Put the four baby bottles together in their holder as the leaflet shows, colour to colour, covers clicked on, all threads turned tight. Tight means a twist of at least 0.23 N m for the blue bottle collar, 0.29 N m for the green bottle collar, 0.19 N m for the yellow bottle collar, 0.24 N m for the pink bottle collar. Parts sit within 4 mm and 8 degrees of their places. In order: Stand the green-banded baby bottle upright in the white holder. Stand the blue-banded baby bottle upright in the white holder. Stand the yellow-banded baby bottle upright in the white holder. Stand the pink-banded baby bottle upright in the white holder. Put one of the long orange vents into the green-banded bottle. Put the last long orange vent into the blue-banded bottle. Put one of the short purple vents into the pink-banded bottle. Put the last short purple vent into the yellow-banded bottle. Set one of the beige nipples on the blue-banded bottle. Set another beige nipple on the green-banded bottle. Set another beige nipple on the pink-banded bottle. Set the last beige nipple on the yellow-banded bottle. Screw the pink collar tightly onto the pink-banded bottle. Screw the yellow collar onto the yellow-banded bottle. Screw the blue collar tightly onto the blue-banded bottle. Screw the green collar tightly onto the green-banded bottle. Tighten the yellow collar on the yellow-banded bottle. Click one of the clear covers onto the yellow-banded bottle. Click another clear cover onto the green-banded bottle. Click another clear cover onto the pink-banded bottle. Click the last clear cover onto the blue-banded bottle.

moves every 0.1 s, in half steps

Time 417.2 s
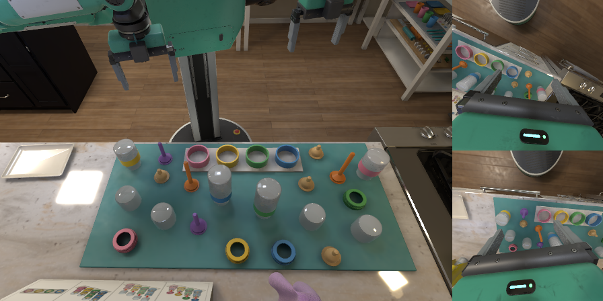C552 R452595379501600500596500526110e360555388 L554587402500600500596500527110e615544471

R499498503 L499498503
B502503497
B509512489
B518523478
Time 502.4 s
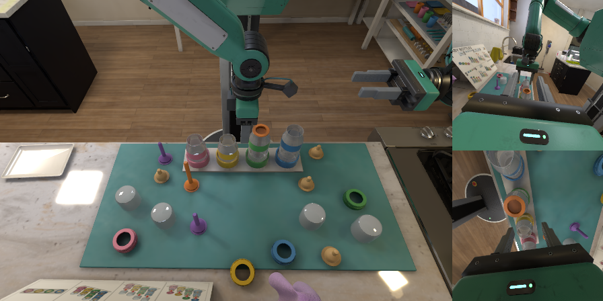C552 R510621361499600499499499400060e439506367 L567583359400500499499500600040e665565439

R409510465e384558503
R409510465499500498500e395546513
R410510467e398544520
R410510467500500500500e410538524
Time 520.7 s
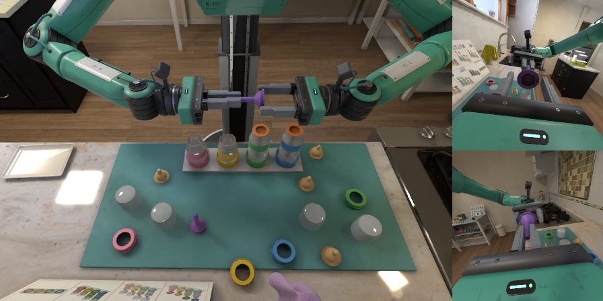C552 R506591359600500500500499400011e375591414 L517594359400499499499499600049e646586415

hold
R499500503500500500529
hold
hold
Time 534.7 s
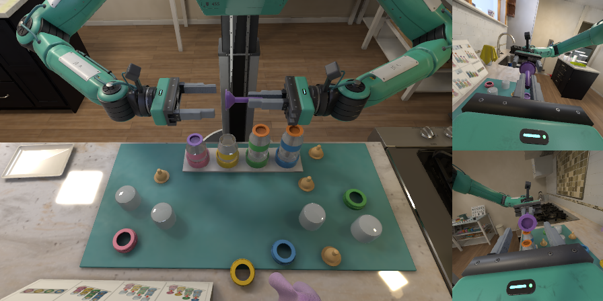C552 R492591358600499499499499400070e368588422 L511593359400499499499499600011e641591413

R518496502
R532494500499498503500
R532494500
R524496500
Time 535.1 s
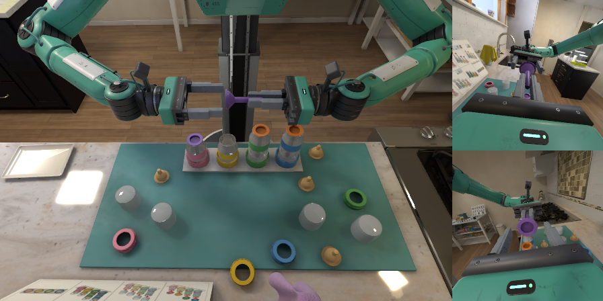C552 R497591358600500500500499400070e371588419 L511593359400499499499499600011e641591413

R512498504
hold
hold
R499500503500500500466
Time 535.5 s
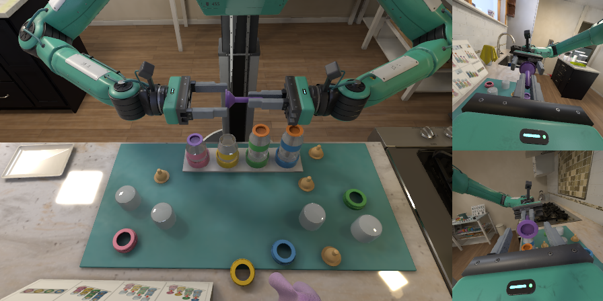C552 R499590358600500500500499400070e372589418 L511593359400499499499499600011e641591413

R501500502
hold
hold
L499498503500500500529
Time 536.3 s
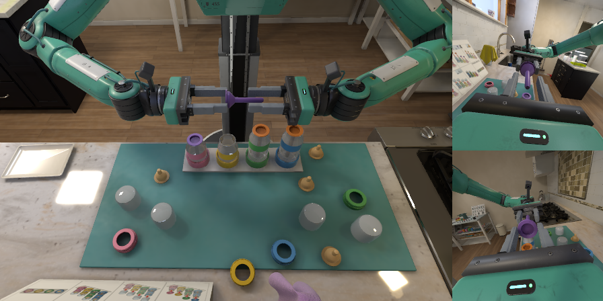C552 R499591358600500500500499400042e372589418 L511593359400499499499499600040e641591413

L521500503
L543500503
R493502504500500507500 L564504503501500494500
R487506506500500514500 L574512503504500488500e546454525
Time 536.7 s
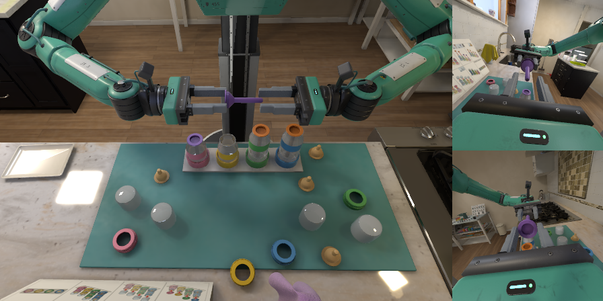C552 R498591358600502500500500400042e371588418 L519594359400501499499499600040e646589418

R487512506501500523500 L565522507510500479500
R494518509501500533500 L549530508514500471500
R500522507501500538500e485424460 L536534510515498466500
R503522508501500538500 L531534510514498464500
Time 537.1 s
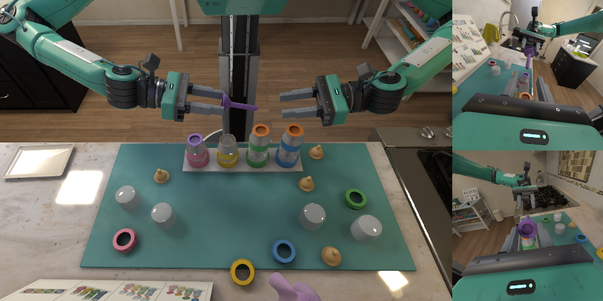C552 R497595360597524500500500400042e367575413 L531600361402521500497489599040e654575420

R503522508500500539500 L531534510514496467500
R504520509501498540500 L529534512514494467518
R504518509502500539500 L529532512514494467500
R503520508502500539500 L531532510514494464500
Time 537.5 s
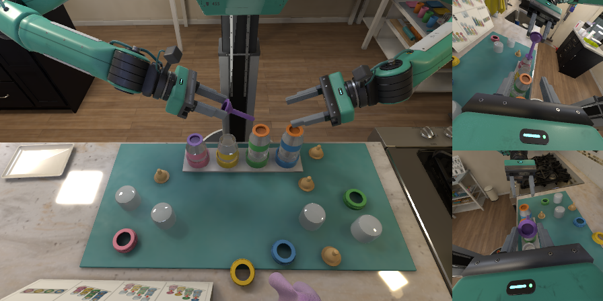C552 R498600361586550500500500400042e368560403 L538607363410544499489479597058e658565419

R503520508501500540500 L531532510513492465500
R501520509501500540500 L531532510513492465500
R501518509500500539500e536454449 L532532512513490465500
R500518507501500538500e540456449 L532532512511490466500
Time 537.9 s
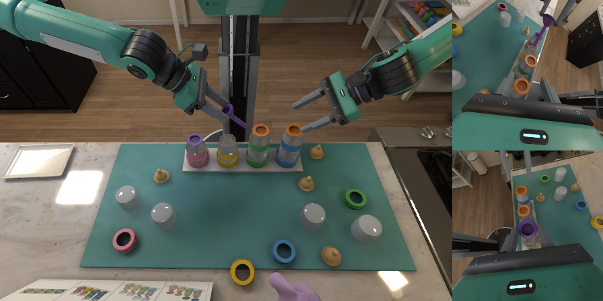C552 R498605362568573500500500400042e374549393 L544615365424565500477473594058e659557418

R500516507501500540500 L534532511510488464500
R500516507501500540500 L533530509510488464500
R499516510500502539500 L533530509509488467500
R499516510501502538500 L533530509508486466500
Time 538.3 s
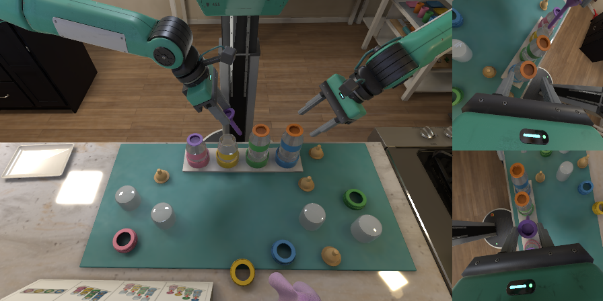C552 R499609363544590499500500400042e385541383 L552622367442582500462473588058e659554415

R499514510501500538500 L532530512508486466500
R498514508501500540500 L532530512507486467500
R498514508501500538500 L534532511505486465500e485494474
R498510508500500536500 L533532509504484466500e484494472
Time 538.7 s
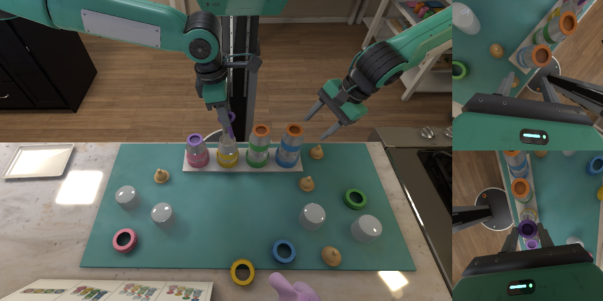C552 R499612365520598499499500400042e399536373 L558628369461592500448478583058e657553412

R497508507500500529500 L533536509504484466500
R499506506501500519500 L534540511503484464500
R498502504499500510500 L531546510501484466500
L527550511500486471500
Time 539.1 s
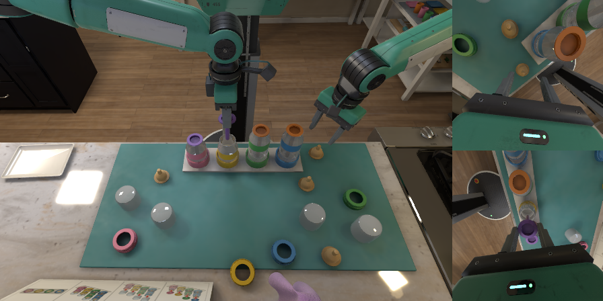C552 R499614366501600500499500400042e409533369 L566637371485599500435490575058e653555406

L520550508500490478500
L512542507501494487500
L505522504
L499506503499500498500
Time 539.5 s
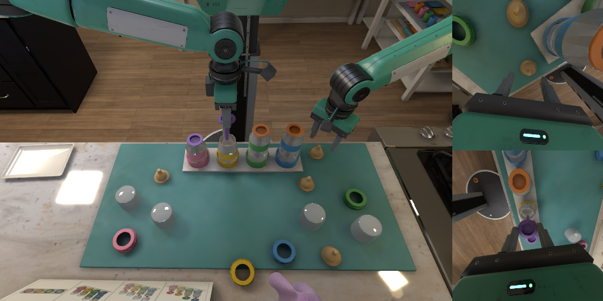C552 R498614366500600499499499400042e409533369 L570647372499600501429499570058e650559404

hold
R498498504
hold
hold
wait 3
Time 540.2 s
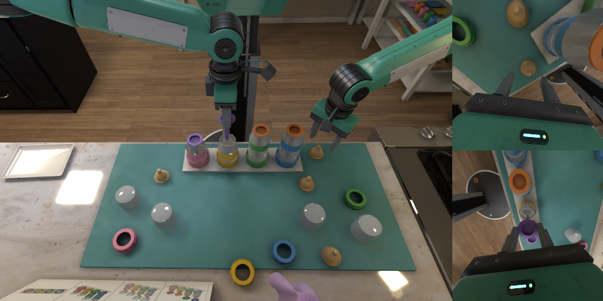C552 R498614366500600499499499400042e409533369 L570647372499600500429499571058e650559403

R497500502
hold
hold
hold
R498514504e503502498 L495518503
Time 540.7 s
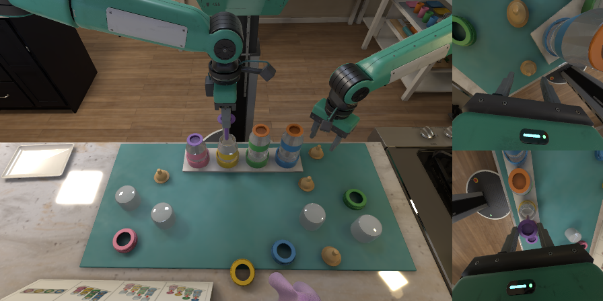C552 R498614366501600499499499400042e409533369 L570647372499600500429499571058e650559403

R498532504501500502500 L493538504
R498550504 L495548503
R498562504 L497548502
R499562503500498500500 L498536501
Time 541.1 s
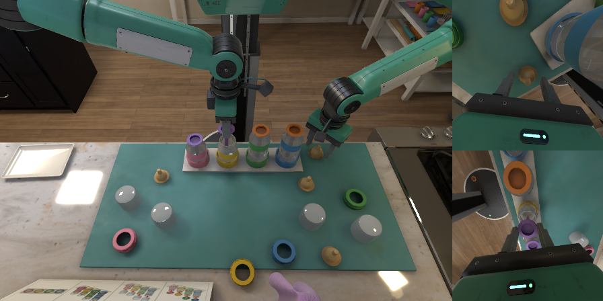C552 R498626366499600500499500400042e411538368 L569658372499600500429499571058e648563402

R499554503 L498522501500500500467
R498538504 L499510503
R498524504
R498516504
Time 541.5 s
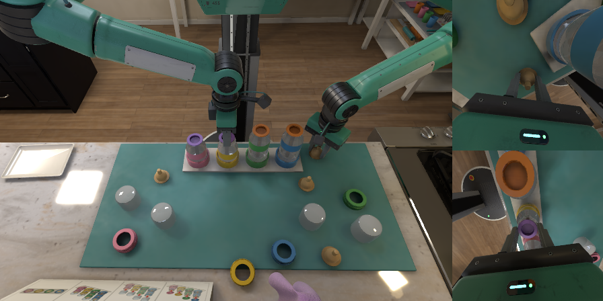C552 R498634366499600500500500400042e412544368 L569660372499600500429499571031e647565402

R499512503
R498508501 L498498501499500498492
R497506502500500500518 L498494501
L498478501
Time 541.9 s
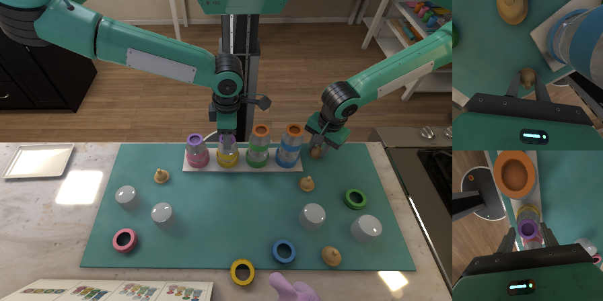C552 R498636366499600500500500400060e412545368 L569659372500600500429500571031e647565402

L497456502
L494432502500502500500e508466494
R498494504e502496499 L490410499
R491478501e494484502 L483400500502504499500
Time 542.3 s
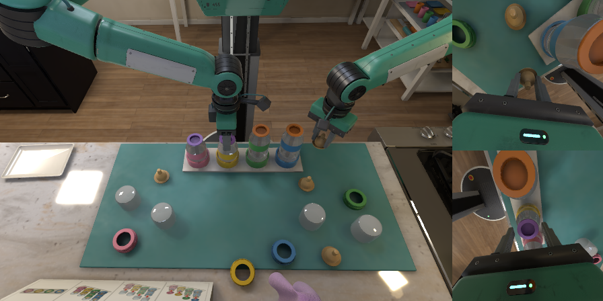C552 R498635366499600500500500400060e412545368 L568643372500600500430500571031e649558402

R481464496e478476507 L474400498502508499500
R453468488e455478518 L464402497500510500500
R424480481e434480530 L458404495500512500500
R406488474e423482540 L449408493502514499500
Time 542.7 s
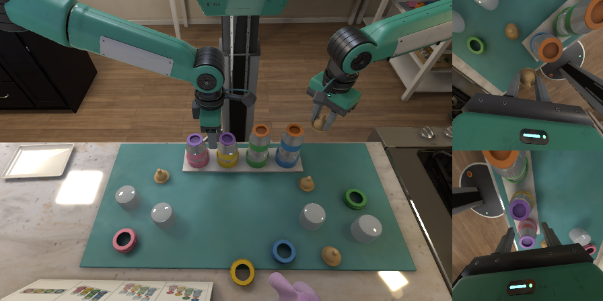C552 R486629362500600500500500400060e403540371 L560622370499600500436500577031e647550397

R397494473 L441412491502516499500
R397496473 L440428490500518500500
R400498473 L444448492500518500500
R402508472500500500500e437498550 L455482494500514500500
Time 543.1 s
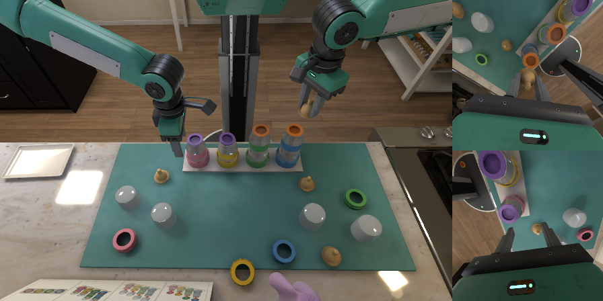C552 R464629355500600500500500400060e385538382 L548609367500600500446500584031e639543388

R406526474e448504545 L467516493500510500500
R422548480e466518532 L482536498500506500500e486514486
R439564485500502500500e482526519 L493538500e490520492
R466560492 L498524501
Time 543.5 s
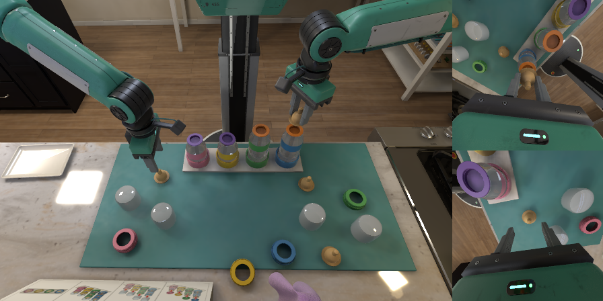C552 R450638350501600500500500400060e377541390 L544615366500600501450499586031e634546384

R487546499
R500522500
R502506503 L502498503
hold
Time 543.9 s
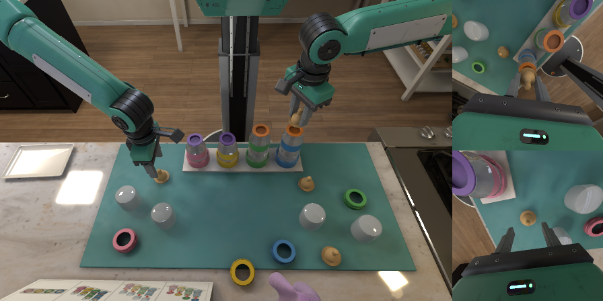C552 R448645349500600500499500400060e377544389 L544616366500600501450500586031e634547384

hold
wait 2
L502500503
R503496501 L504500502
hold
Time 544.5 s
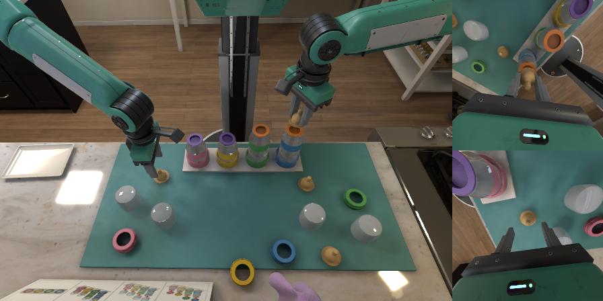C552 R448645349500600500499500400060e377544389 L544616366500600501450500586031e634547384

R501498502 L501498502
hold
hold
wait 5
L499514503499500503500
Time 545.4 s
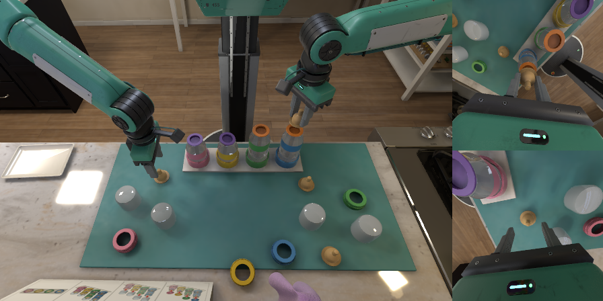C552 R448645349500600500499500400060e377544389 L545616366500600501450500586031e634547384

L498528501
L498528501
L499522503
L501520502
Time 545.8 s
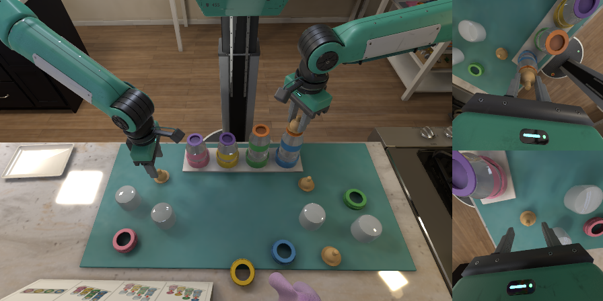C552 R448645349500600500499500400060e377544389 L544622366499600501450499586031e634550384

L501516502
hold
L499500503498500501519
hold
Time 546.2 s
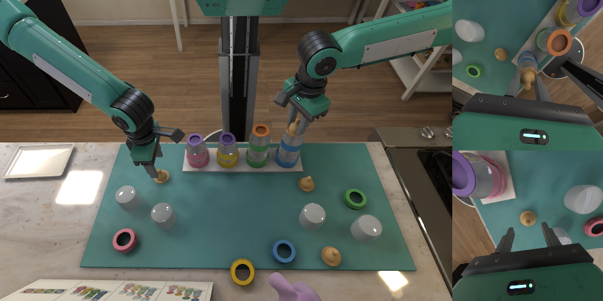C552 R448645349500600500499500400060e377544389 L544624366499600500450499586039e634551384

hold
hold
L501496502
L501478502
L501456502
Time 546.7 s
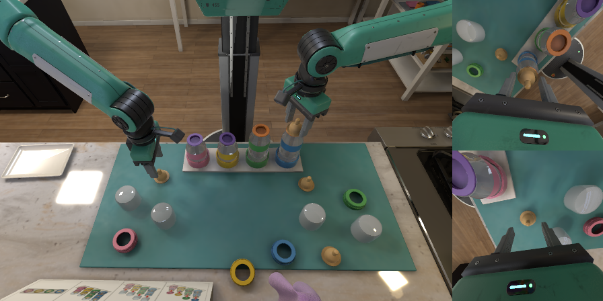C552 R448645349500600500499500400060e377544389 L544623366499600500450499586050e634551384

L503430501500502500500
L503414498500506500500
L506424491500516500500e506458501
L512448482502526499508e500466500
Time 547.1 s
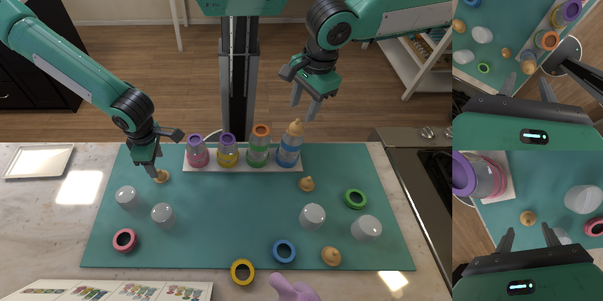C552 R448645349500600500499500400060e377544389 L545607365498600500455500589050e635543385

L515480476502532499500e504484502
L516504470500534500500
L516524470500536500500
L517534472499536498500
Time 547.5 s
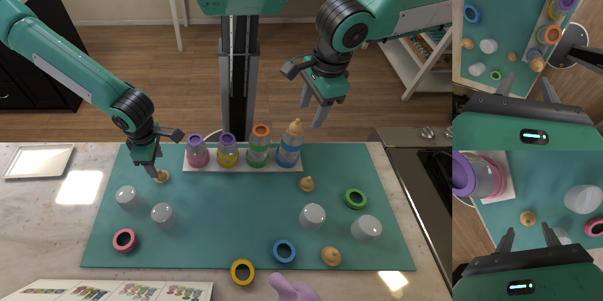C552 R448645349500600500499500400060e377544389 L548607358499600501479499598058e636541386

L517542472497536499500
L516546470498536501500
L516552470500536500500
L516558470500536500500
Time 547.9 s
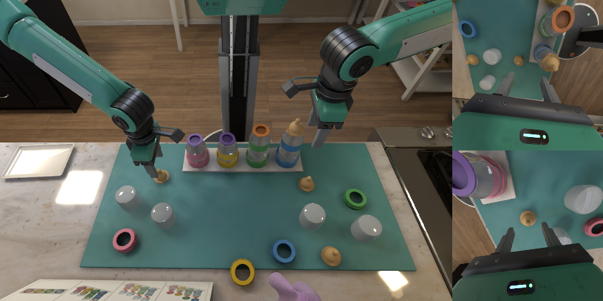C552 R448645349500600500499500400060e377544389 L552617352499600501506499600058e636546386

L516570470498538501500
L515578473498536501500e489526495
L513588477498530501500
L509586482498522501500
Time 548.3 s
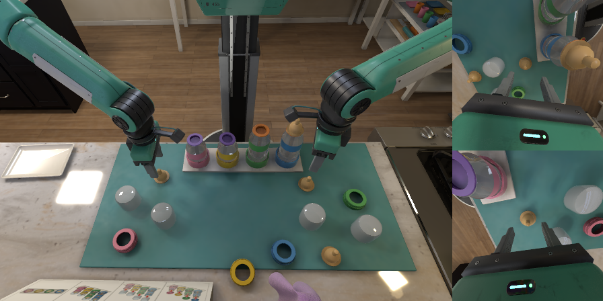C552 R448645349500600500499500400060e377544389 L556634345499600501532500595058e635552385

L506572491500512500500
L503548498
L501524502498502501500
hold
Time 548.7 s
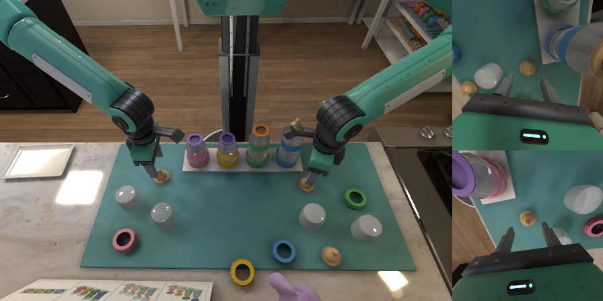C552 R448645349500600500499500400060e377544389 L556646344499600501538500593058e633558385

hold
hold
hold
L501520502499500498500
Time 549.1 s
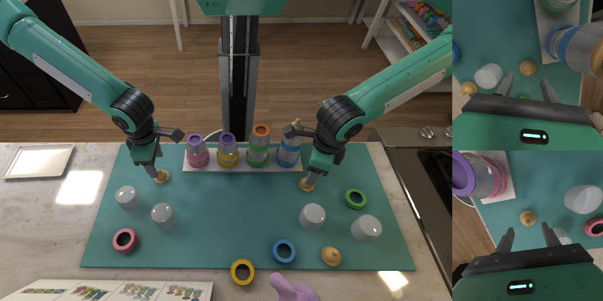C552 R448645349500600500499500400060e377544389 L557647344499600500538500593058e633558385

L501540502
L499552503
L499550503500498500500
L501538504
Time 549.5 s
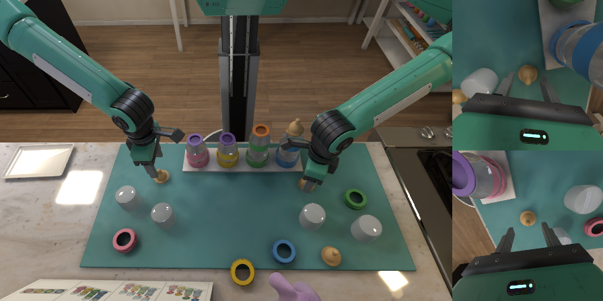C552 R448645349500600500499500400060e377544389 L557658344500600501537500593058e630563385

L501522502
L501510502
hold
hold
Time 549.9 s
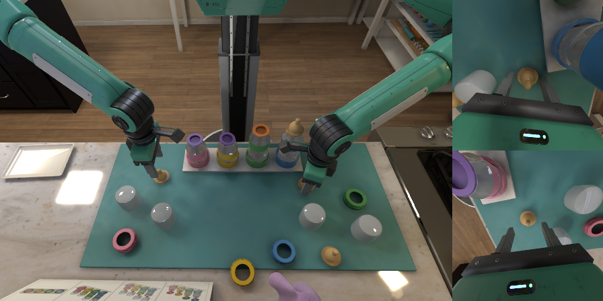C552 R448645349500600500499500400060e377544389 L557660344500600500537500593058e630565385

L499498503500500500467
hold
hold
hold
L501498502
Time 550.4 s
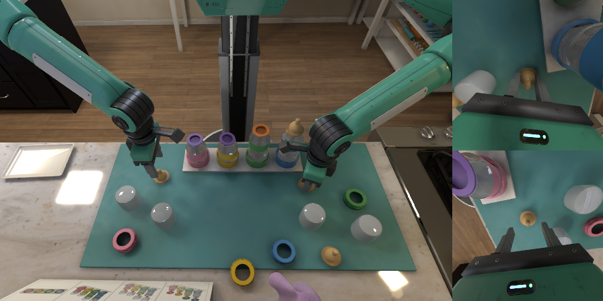C552 R448645349500600500499500400060e377544389 L557660344500600501537500593031e630565385

hold
L501498502500500500492
hold
L501494502
L499478503
L498454504
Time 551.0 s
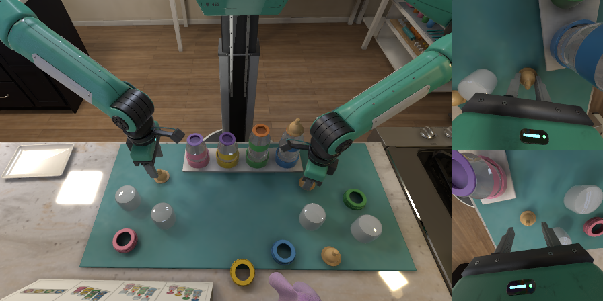C552 R448645349500600500499500400060e377544389 L557658344500600500537500593031e630564385

L494428506e508462494
L489408509
L481400518
L472400523
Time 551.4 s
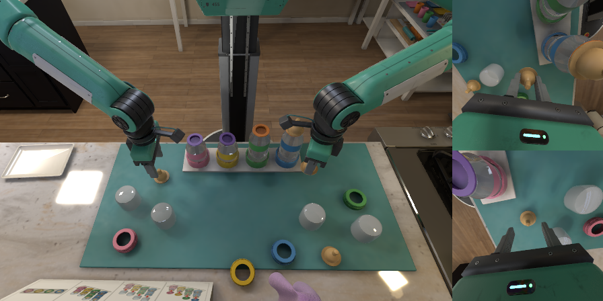C552 R448645349500600500499500400060e377544389 L553637346499600500537500593031e633555384

L464404529
L456408535
L448414537
L443418541e465462473
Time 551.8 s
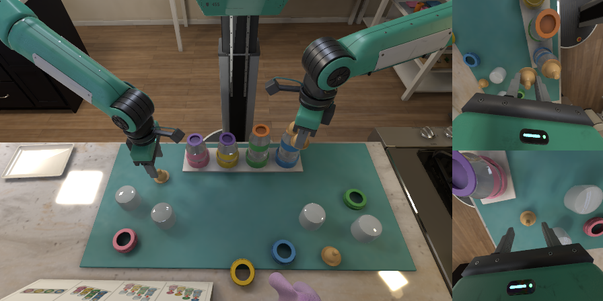C552 R448645349500600500499500400060e377544389 L543618353499600500537500593031e630547381

L437422547499502498500
L436430548
L436450548
L438474544
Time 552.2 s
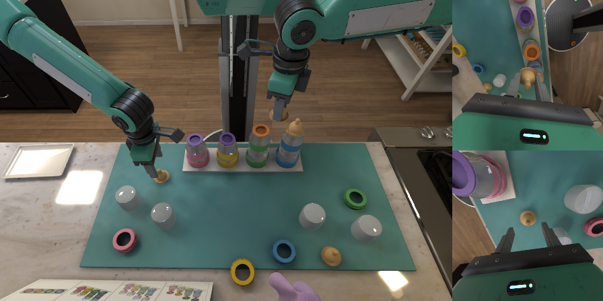C552 R448645349500600500499500400060e377543389 L528605362500600500538500593031e621540374

L450516536
L468550524
L486558514
L497544507
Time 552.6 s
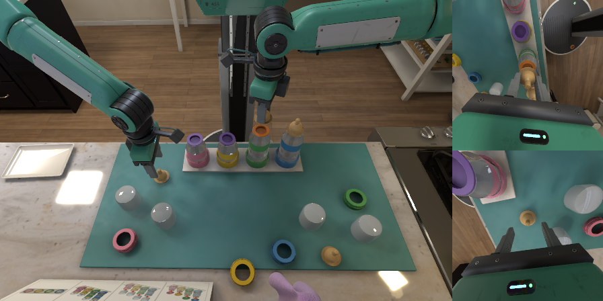C552 R448645349500600500499500400060e377543389 L522613366500600500538500593031e613545371

L501524504
hold
L502500503500500500500
L501498502
L501498502
